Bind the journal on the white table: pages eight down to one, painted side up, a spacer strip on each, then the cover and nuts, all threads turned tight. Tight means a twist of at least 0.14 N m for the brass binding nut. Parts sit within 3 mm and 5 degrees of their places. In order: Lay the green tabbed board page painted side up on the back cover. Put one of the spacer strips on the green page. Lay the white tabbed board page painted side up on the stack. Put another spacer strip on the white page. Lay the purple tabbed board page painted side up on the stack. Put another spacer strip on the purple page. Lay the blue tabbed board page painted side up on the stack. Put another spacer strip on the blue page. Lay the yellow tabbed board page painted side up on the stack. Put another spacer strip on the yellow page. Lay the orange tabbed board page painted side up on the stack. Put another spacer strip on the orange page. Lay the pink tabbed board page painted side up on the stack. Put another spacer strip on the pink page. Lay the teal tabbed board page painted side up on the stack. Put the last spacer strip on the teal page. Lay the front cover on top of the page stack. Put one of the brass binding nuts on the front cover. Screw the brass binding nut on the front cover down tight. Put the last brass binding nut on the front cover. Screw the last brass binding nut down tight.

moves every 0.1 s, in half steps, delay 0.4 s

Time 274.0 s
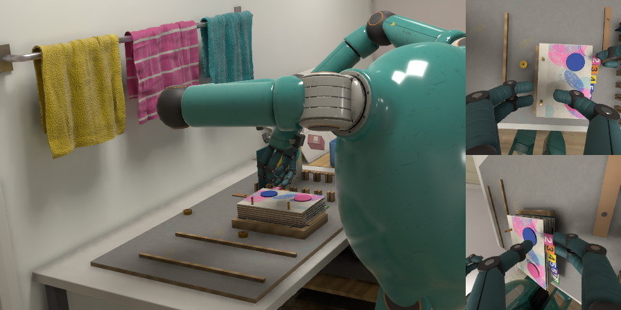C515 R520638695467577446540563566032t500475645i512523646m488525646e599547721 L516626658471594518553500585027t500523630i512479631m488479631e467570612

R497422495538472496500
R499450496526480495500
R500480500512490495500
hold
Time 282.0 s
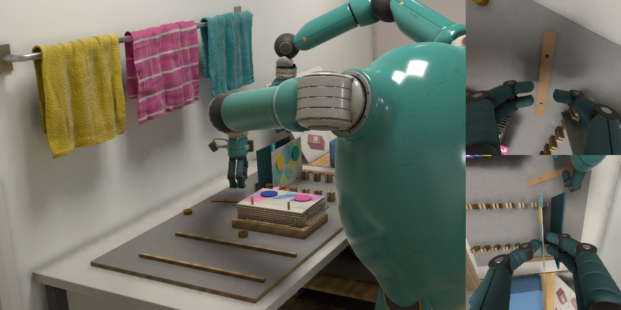C515 R529614739492600504415491551009t500487646i512513646m488512647e602532717 L496650716500600500521500598026t500522629i512479631m488479631e493582642

L502530501
L500516500
L498508499
L500504500
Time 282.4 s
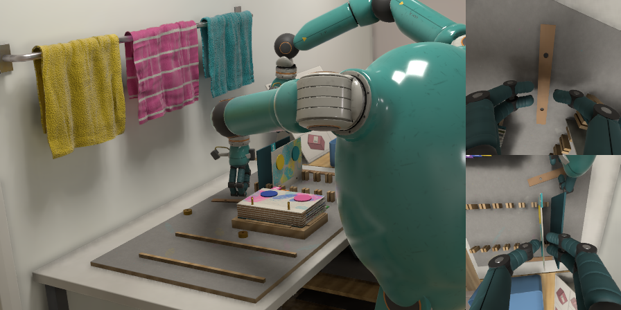C515 R529614739492600504415491551009t500487646i512513646m488512647e602532717 L496657716500600500528500596026t500522629i512479631m488479631e495586643

hold
hold
Lt500495500i500505500m500505500
hold
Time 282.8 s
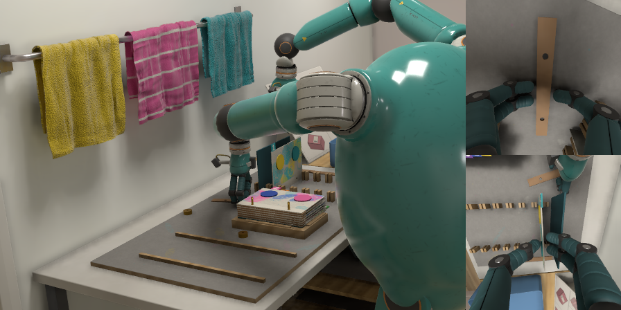C515 R529614739492600504415491551009t500487646i512513646m488512647e602532717 L497662716500600500528500596026t500522629i512479631m488479631e496588643

Lt500495500
Lt500497500i500505500m500505500
Lt500498500i500505500m500505500
Lt500498500i500505500
Lt500501499i500501499m500500499
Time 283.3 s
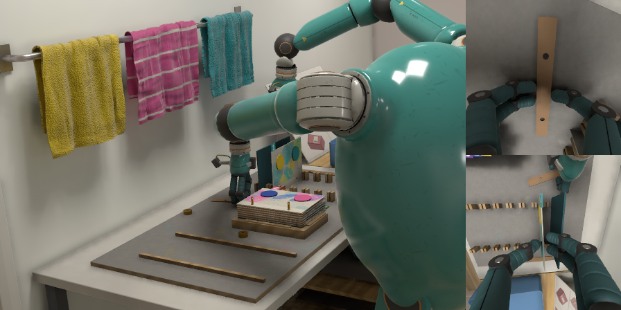C515 R529614739492600504415491551009t500487646i512513646m488512647e602532717 L497662716500600500528500596018t500518629i512483631m488483630e496588643

Lt500499498i500502498m500501498
L499494502
L499474502t500497499i500503499m500503500
L502448494
L504422485500502500500m500503500
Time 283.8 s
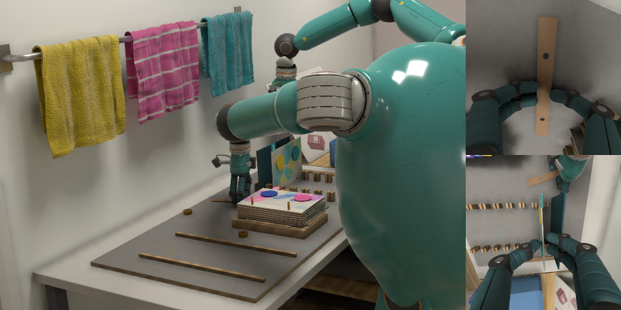C515 R529614739492600504415491551009t500487646i512513646m488512647e602532717 L497662716500600500528500596016t500518630i512485631m488485631e496588643

L508416465498504499500t500496499i500503499m500504499
L513426437499508498500t500495498i500504499m500504498
L519446412499510498500m500505498e428484430
L524458392499512498500t500494497e431492420
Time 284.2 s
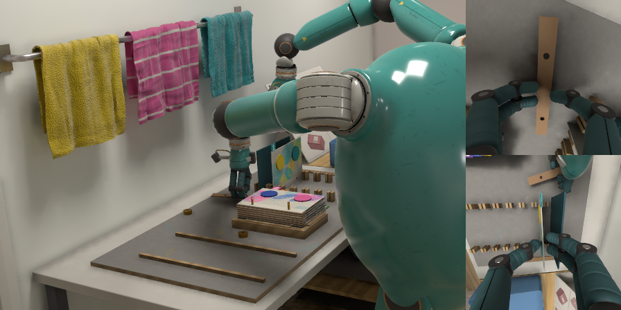C515 R529614739492600504415491551009t500487646i512513646m488512647e602532717 L497654716500600500528500596015t500517629i512485630m488485630e491583641

L527470383498514499500i500504498
L528480377496516499500
L528492377497516497500
L528502377497514497500
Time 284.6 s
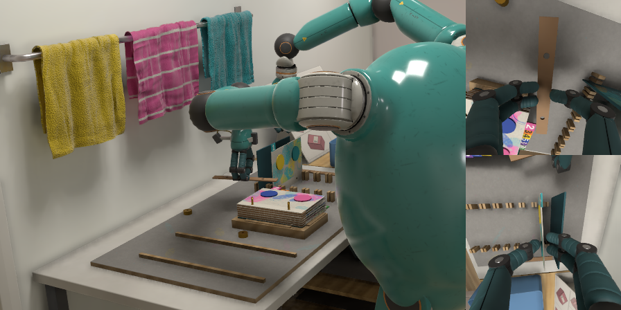C515 R529614739492600504415491551009t500487646i512513646m488512647e602532717 L500639701500600501534499594015t500517629i512486631m488486631e476578627

L527508383499514498500
L523508394499512498500
L519508418497510497500
L513506446498508499500
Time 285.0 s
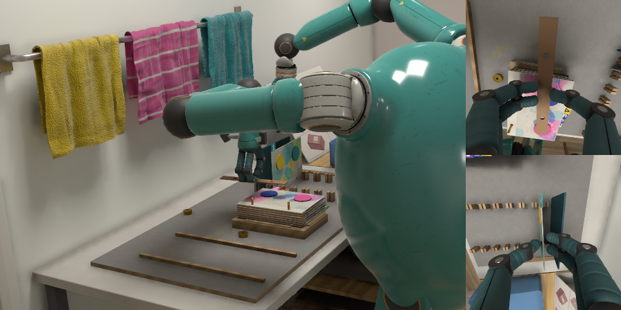C515 R529614739492600504415491551009t500487646i512513646m488512647e602532717 L505635675499600501545500589015t500517630i512486631m488486631e466577609

L508504473498504499500
L503502490
hold
Lm500506497
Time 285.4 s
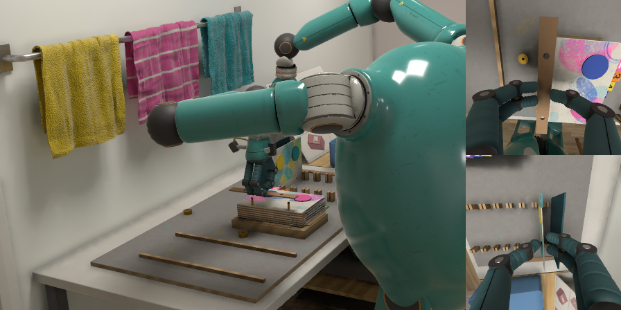C515 R529614739492600504415491551009t500487646i512513646m488512647e602532717 L510637655500600500552500585015t500517630i512486631m488486631e462577596

hold
hold
R494502492 L501502502
R485502479 L504504507
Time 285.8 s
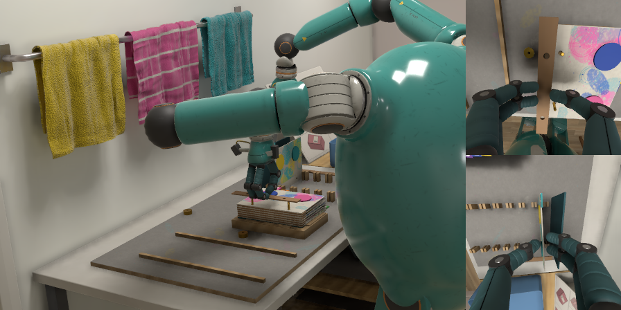C515 R529614739492600504415491551009t500487646i512513646m488512647e602532717 L510637653500600500553500585015t500517630i512486631m488486631e462577596

R474504459 L508506515
R465508447501502498500 L511508520
R463512446 L511510520
R469516456 L508510517
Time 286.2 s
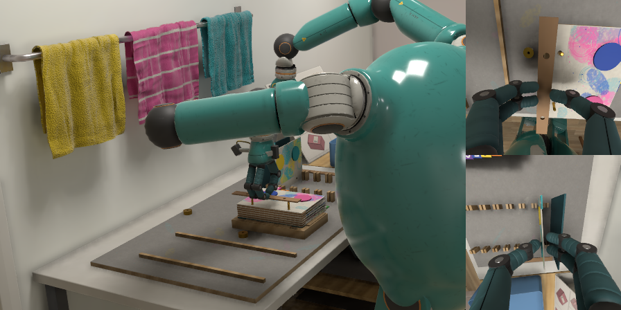C515 R528615738492600504415491551009t500487646i512513646m488512647e601532717 L511637653500600500553500585015t500517630i512486631m488486631e462577596

R482524474 L503510511
R494532490 L501510504
R499534498 L502510501
R500532500 L502510501
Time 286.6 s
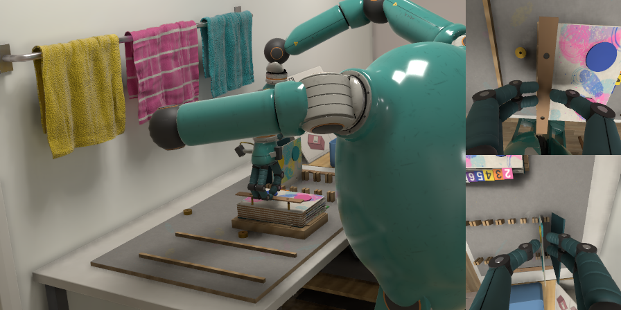C515 R521617727493600505415491552009t500487646i512513646m488512647e595532713 L513639657500600500553500585015t500517630i512486631m488486631e463579600

R502524501 L500508500
R500516500e496502499 L500506500
Lt500495498i500503499m500506496
hold
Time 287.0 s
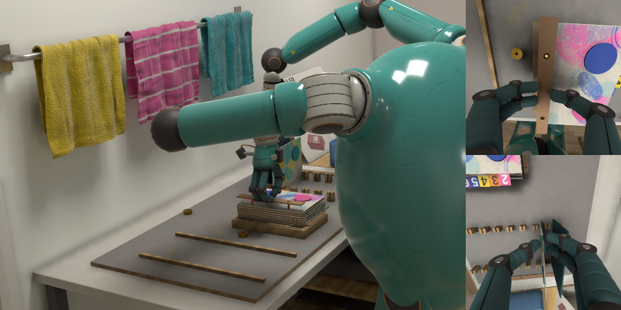C515 R519624725493600505415492552009t500487646i512513646m488512647e592536713 L513641658500600500553500585015t500517630i512486631m488486631e464580602

hold
hold
hold
L500508500
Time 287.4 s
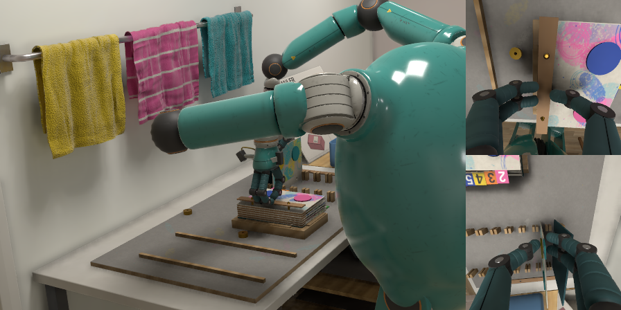C515 R519626725493600505415491552009t500487646i512513646m488512647e591536713 L513642658500600500553500585015t500518630i512486631m488486630e464581602

L500516500
L501514498
L500508500
hold
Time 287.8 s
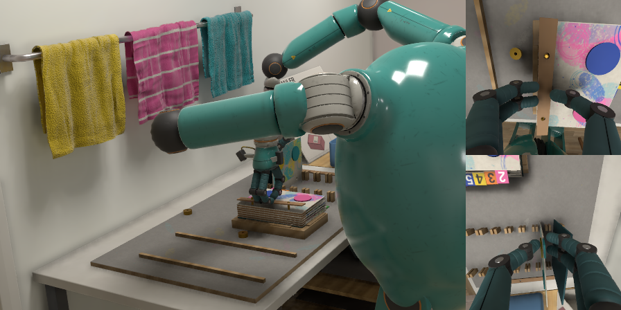C515 R520626725493600505415491552009t500487646i512513646m488512647e591536713 L513642658500600500553500585015t500518630i512486631m488486630e464581602

hold
hold
Rt500505500i500495500m500495500 Lt500497498i500501500m500503498
Lt500500499i500501500m500501500
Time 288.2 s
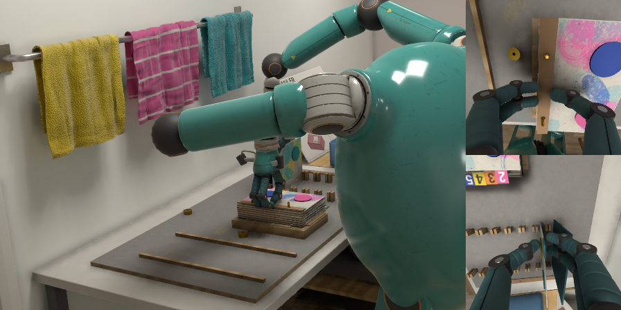C515 R519626725493600505415491552009t500487646i512513646m488512647e591536713 L513645658500600500553500585015t500518630i512486631m488486630e464583602

Rt500505500m500495500 Lt500502500i500498500m500498500
Rt500505500i500495500m500494500 Lt500503500i500497500m500497500
Rt500504498i500497499m500496498 Lt500504500i500494500m500495500
Rt500513493i500490495m500490495 Lt500504500i500494500m500494500
Rt500521487i500484491m500483490 Li500495500
Rt500524485i500482490m500482490 Lt500501500m500497501
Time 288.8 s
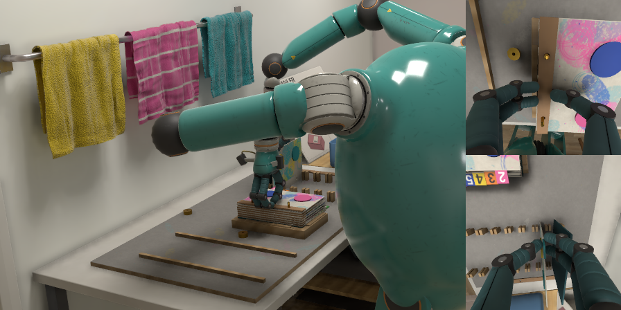C515 R519626725493600505415491552001t500491646i512508647m488508647e591536713 L513645658500600500553500585016t500519630i512486631m488486630e464583602

Rt500523486i500483491m500482490
Rm500482491
R500496500t500522487 L500496500
R500486500 L500488500
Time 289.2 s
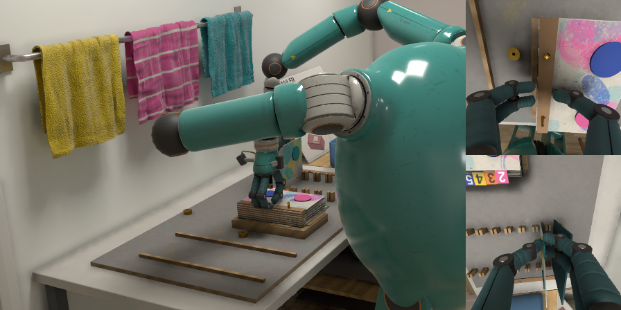C515 R519626725493600505415491552000t500493645i512506646m488506646e591536713 L513645658500600500553500585026t500523630i512480631m488480630e464583602

R500468500 L502470499505500505500
R500448500 L507450498510500517500
R500426500 L513438497517500528500
R502406501e516456486 L515436498521502535500
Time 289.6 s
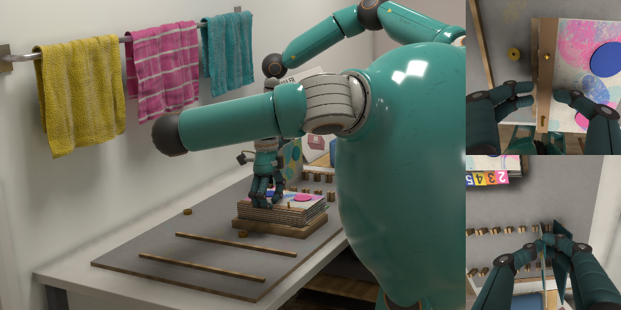C515 R520626725493600505415492552000t500493644i512506646m488506646e591536713 L513645658500600500553500585027t500523630i512479631m488479631e464582602

R502396501500502500500e515454483 L513446497520502533500e513460543
R500394500498504501500e515458483 L509464498514500523500e511462534
R501414498491510504500e515472492 L505482497507500512500e506476523
R500436494483520508500 L502492501503500505500
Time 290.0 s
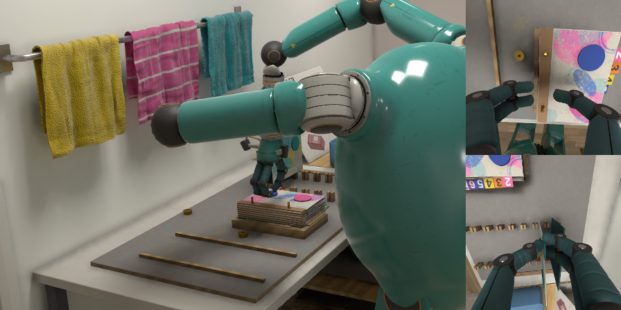C515 R519615725493600505415491552000t500493644i512506646m488506646e593531712 L514635658489599507553500585027t500523630i512479631m488479631e464577605

R503470490474532509500 L500500500
R503498488466544511500
R506518487457550511500
R506528485452552509500
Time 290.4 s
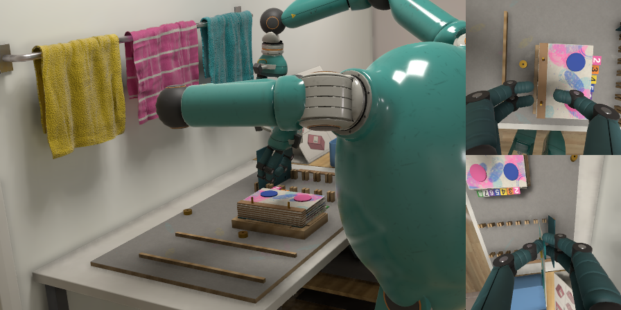C515 R520592724490600501418492557000t500493644i512506646m488506646e598522710 L516626658471594519553500585027t500523630i512479631m488479631e467570612

R504532485449552504500
R505534483446550501500e527540530
R505540483445548497500
R506546485443546494500
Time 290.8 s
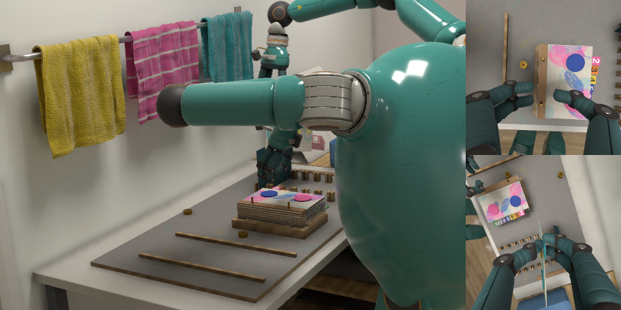C515 R520592721479595479442505581000t500493644i512506646m488506646e605527716 L516626658471594518553500585027t500523630i512479631m488479631e467570612

R505554483443544490500
R504558485441542488500
R505560483440536485500
R505564483438534483500e505582518
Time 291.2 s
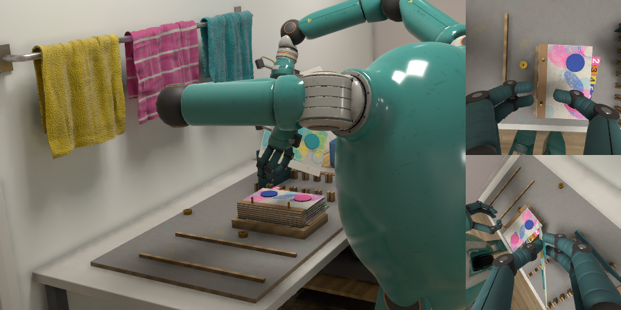C515 R521599717468584456470535589000t500493644i512506646m488506646e609534721 L516626658471594519553500585027t500523630i512479631m488479631e467569612

R502562478440528483500e499578510
R500556477449522483500
R493548473460516487500
R484540467474508490500
